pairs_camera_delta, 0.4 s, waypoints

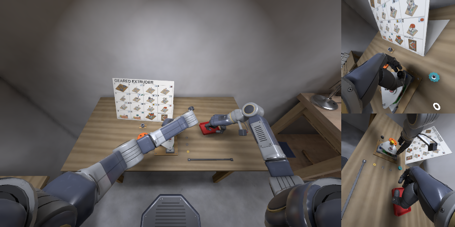R 249 105 702, -1 64 77, -94 -26 21, 11, tips 17 28 106, 17 66 108, 7 44 74, -10 40 66, -22 39 60. L -3 106 771, 0 64 77, 87 38 -32, 28, tips 14 -25 125, 24 -68 126, 6 -68 125, -10 -41 57, -22 -41 52. Base. Head 0 50. Camera 733, 0 -64 -77

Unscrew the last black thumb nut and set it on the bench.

R: position x=+0 y=+0 z=+0 grip=-1 thumb thumb_x=+0 thumb_y=+0 thumb_z=+0 index index_x=+0 index_y=+0 index_z=+0 middle middle_x=+0 middle_y=+0 middle_z=-1 ring ring_x=+0 ring_y=+0 ring_z=+0 little little_x=+1 little_y=+0 little_z=-1 | L: position x=+0 y=+0 z=+0 rotation rx=-0.1 ry=+29.7 rz=+35.2 grip=+4 thumb thumb_x=+0 thumb_y=+1 thumb_z=+0 index index_x=-1 index_y=-2 index_z=-1 middle middle_x=+0 middle_y=-2 middle_z=+0 ring ring_x=+0 ring_y=+1 ring_z=+6 little little_x=+1 little_y=+3 little_z=+5 | base forward=+0 left=+0 turn_left=+0.0
